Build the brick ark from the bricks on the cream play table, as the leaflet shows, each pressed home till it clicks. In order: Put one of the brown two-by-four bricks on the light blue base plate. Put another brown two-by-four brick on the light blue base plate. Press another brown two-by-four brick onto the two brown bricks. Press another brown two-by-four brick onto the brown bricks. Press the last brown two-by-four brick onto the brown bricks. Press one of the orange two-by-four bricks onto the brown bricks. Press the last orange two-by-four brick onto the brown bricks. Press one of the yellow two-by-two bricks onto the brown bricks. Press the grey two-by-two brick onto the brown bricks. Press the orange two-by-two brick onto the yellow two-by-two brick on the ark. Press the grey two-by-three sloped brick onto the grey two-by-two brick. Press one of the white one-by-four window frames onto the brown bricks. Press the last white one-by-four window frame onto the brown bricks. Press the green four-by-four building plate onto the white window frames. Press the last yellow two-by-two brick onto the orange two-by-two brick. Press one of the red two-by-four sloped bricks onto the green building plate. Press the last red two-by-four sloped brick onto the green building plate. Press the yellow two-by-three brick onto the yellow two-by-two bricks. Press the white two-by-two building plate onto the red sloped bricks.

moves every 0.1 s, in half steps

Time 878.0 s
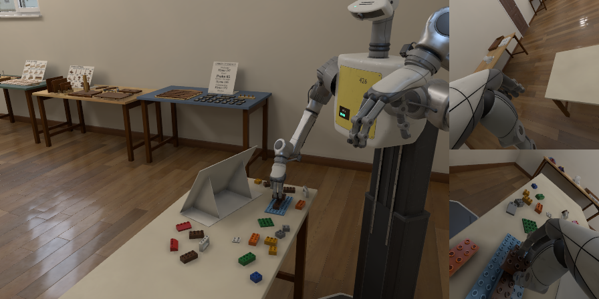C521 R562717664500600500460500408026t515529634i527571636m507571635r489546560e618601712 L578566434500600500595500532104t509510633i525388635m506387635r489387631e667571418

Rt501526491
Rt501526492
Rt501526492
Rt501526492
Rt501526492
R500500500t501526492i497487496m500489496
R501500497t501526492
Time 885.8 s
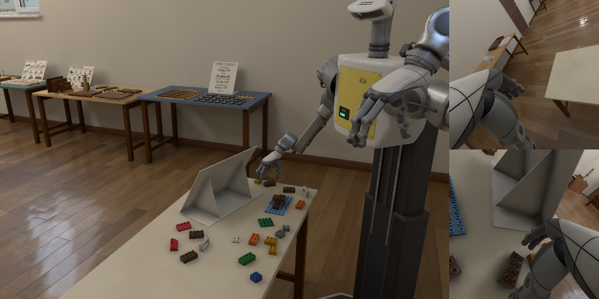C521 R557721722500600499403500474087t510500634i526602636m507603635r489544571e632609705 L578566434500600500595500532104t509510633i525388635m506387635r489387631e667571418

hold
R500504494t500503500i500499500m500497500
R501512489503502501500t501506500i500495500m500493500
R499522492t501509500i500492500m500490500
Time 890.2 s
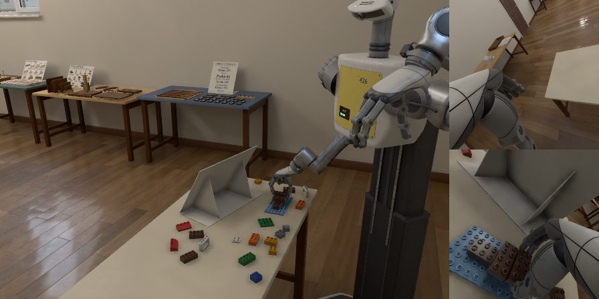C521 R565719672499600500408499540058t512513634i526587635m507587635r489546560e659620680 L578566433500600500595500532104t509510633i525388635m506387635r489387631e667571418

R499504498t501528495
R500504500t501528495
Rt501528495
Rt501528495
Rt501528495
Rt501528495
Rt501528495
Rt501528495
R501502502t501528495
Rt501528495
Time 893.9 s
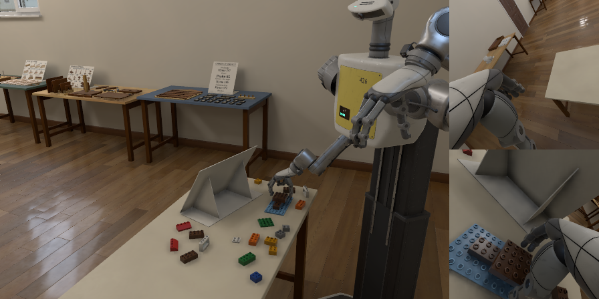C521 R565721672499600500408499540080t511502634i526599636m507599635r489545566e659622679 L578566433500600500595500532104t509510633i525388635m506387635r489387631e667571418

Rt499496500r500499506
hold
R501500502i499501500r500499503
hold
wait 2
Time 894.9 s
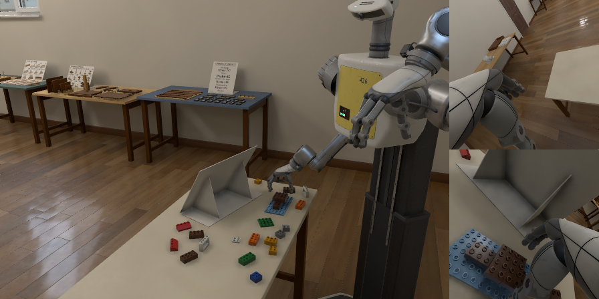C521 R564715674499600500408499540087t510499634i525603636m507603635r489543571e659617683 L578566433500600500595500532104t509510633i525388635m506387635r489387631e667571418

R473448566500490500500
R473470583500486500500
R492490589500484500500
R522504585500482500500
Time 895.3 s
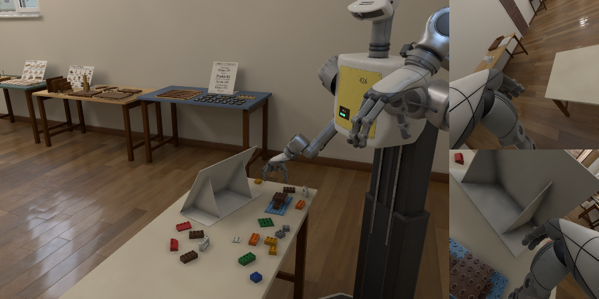C521 R560708690500600500405500531087t510499634i525603636m507603635r489543571e653606696 L578566434500600500595500532104t509510633i525388635m506387635r489387631e667571418

R553516571500482500500
R575526549502484499500
R579534528502486499500
R568540515500490500500
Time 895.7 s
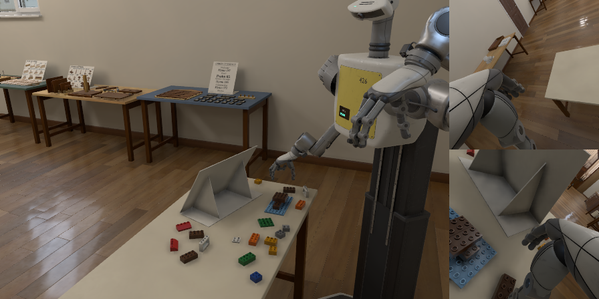C521 R574713701500600500402500519087t510499634i525603636m507603635r489543571e661604692 L578566434500600500595500532104t509510633i525388635m506387635r489387631e667571418

R547542508500494500500
R527538504
R509528503
hold
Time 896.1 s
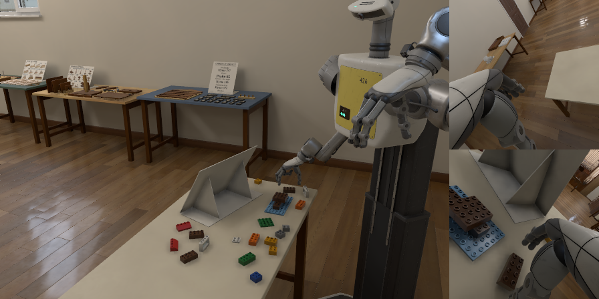C521 R580720702500600500401500516087t510499634i525603636m507603635r489543571e664610684 L578566433500600500595500532104t509510633i525388635m506387635r489387631e667571418

R500502500
hold
R500500500
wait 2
R498500501
hold
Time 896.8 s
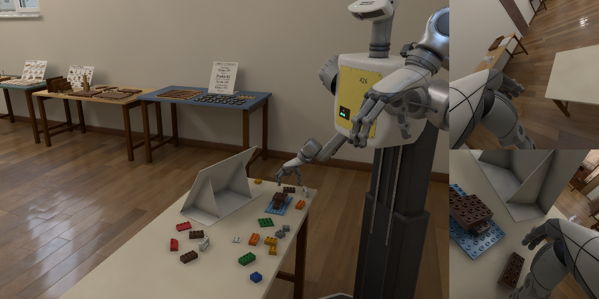C521 R580721702500600500401500516087t510499634i525603636m507603635r489543571e664610684 L578566434500600500595500532104t509510633i525388635m506387635r489387631e667571418

hold
hold
R499504498t500503500i500497500m500496500
R498510494t501506500i500494500m500493500
R499522496t501509500i500491500m500490500
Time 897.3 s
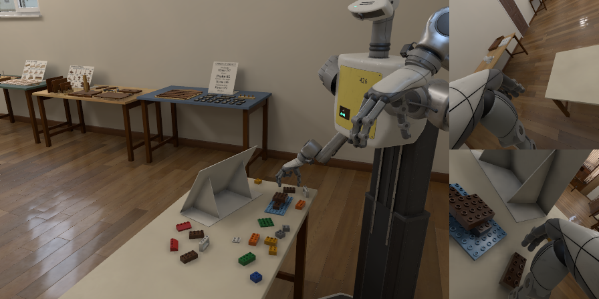C521 R580722701500600500401500516078t511504634i525598636m507597635r489543571e664611684 L578566434500600500595500532104t509510633i525388635m506387635r489387631e667571418

R499532498t502510500i500490500m500490500
R500526500t502511500i500489500m500490500
R501514502t502509500i500495500m500495500
R500506500t500498500i500496500m500501500
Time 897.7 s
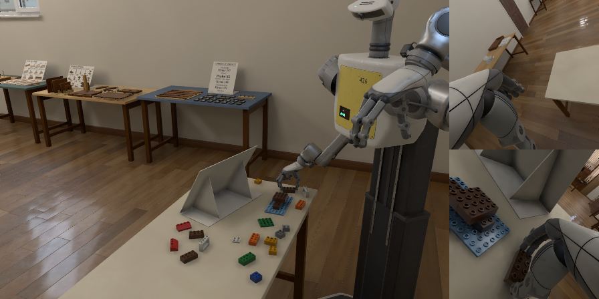C521 R580726701500600500401500516061t512512634i525589636m507589635r489543571e663615681 L578566433500600500595500532104t509510633i525388635m506387635r489387631e667571418

Rt500512499i500495499m500494499r500500499
Rt502526496i499488498m500487497r500500497
Rt503538492i499483498m499482496
Rt503536492r500500497
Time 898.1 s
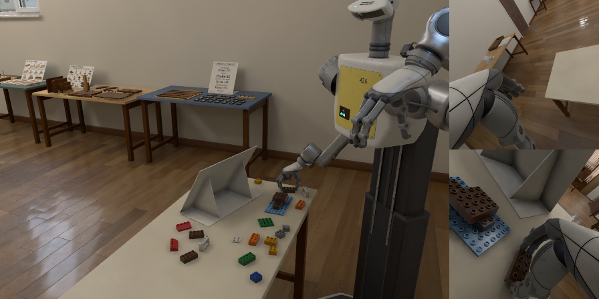C521 R580727701500600500401500516058t513513634i525587635m507587635r489543568e663616681 L578566434500600500595500532104t509510633i525388635m506387635r489387631e667571418

Rt503537492i499481498m499481496r500500497
Rt503536492r500500497
R499498503t503534493i499483498m500483496r500500497
R497478503t502531494i499485498m500485497r500501497
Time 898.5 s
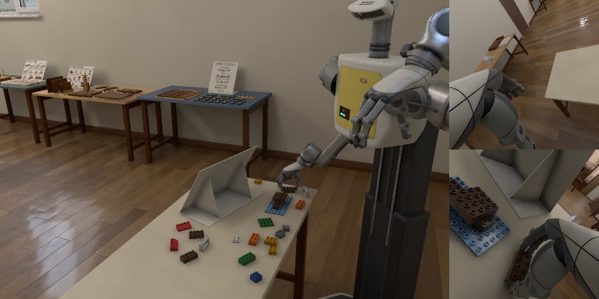C521 R580726701500600500401500516057t512513634i526587636m507587635r489543564e663616681 L578566433500600500595500532104t509510633i525388635m506387635r489387631e667571418

R488454502t502528495i499487498m499486497r500501497
R466436501498502501500t502525496i499488498m499488497r500501497
R447428499498504501500t502524497i499489499r500501498
R428438486500506500500t502523497m499489498r500501499e458454563
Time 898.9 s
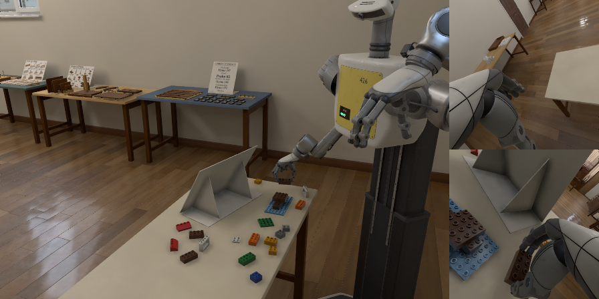C521 R572713701500600500402500518058t512513634i526587635m507587635r489545561e661605691 L579566434500600500595500532104t509510633i525388635m506387635r489387631e667571418

R420456470500510500500t502523497i499490499r500502499e446476554
R427476444500514500500t502524496i499489499e450504533
R444490422500516500500t502526496i499488499m500487498e463526510
R463498407500516500500t502528495i499487498m500486497e479542488
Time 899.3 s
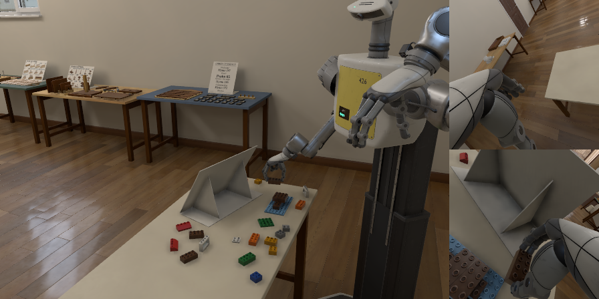C521 R558708688500600500404500529058t512513634i526587636m507587636r489547560e651605698 L578566434500600500595500532104t509510633i525388635m506387635r489387631e667571418

R479500399500514500500t502529495i499486498e492552471
R491500398500512500500t502529495e504556461
R501500401500510500500t502529495e510554454
R508504411500508500500t502528495e511548452
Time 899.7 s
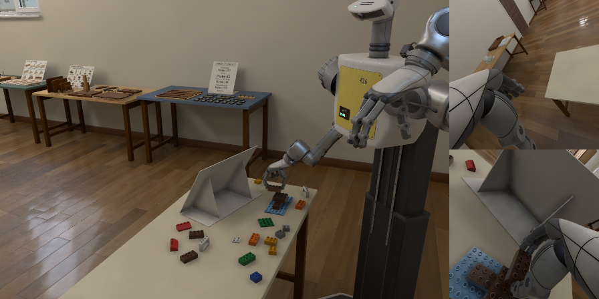C521 R557708666500600500407500537058t512513634i526587635m507587636r489547560e651616690 L578566433500600500595500532104t509510633i525388635m506387635r489387631e667571418

R511510425500506500500t502528495e512542454
R509520451t502528496
R504526475t502527496i498487499
R503518491t502527496
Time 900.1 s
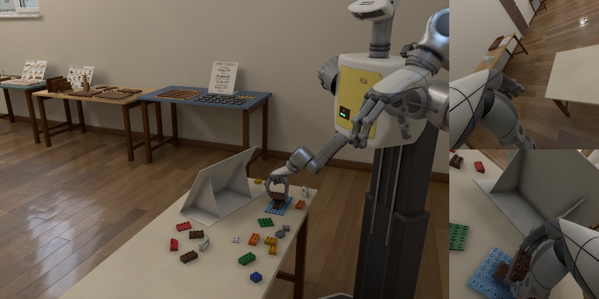C521 R558712657500600501408500539058t512513634i525587636m507587636r489547560e653624682 L578566433500600500595500532104t509510633i525388635m506387635r489387631e667571418

Rt502527496m499487497
Rt502527495
Rt502527495
Rt502527495i499487498
Rt502528495m500486497
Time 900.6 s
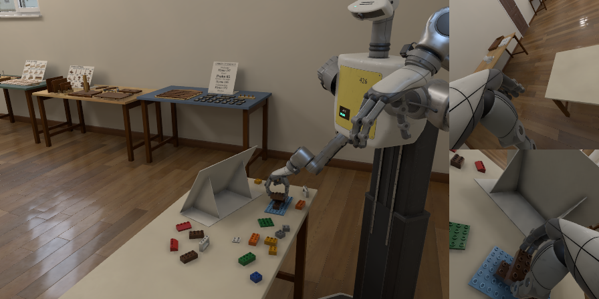C521 R558713657500600500408500539058t512513634i525587636m507587636r489547560e653624681 L578566433500600500595500532104t509510633i525388635m506387635r489387631e667571418

Rt502528495i499486498
R501500504t502528495
Rt502527495i499487498
Rt502527495
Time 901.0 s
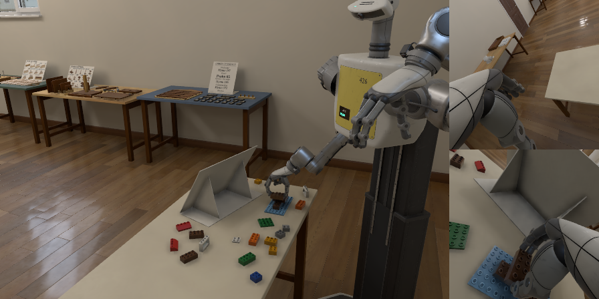C521 R559713657500600500408500539058t512513634i525587635m507587636r489547560e653624682 L578566433500600500595500532104t509510633i525388635m506387635r489387631e667571418

Rt502527496
Rt502527496
R500502500500502500500t502527496m499487497
R502504499500504500500t502526496i499488499
